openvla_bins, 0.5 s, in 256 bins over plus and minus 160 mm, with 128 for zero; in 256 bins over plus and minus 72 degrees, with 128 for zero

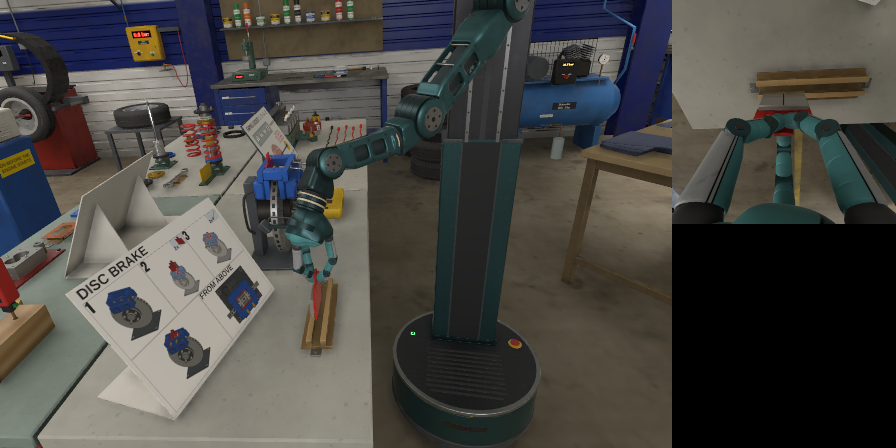R -49 111 898, 6 89 45, 59 -40 71, 0, tips 0 -6 150, 6 3 151, -11 6 152. Base. Camera 656, -6 -89 -45

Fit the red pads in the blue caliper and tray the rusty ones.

124 110 129 128 129 126 59 128 128 128 128 128 128 128 128 128 128 128 128
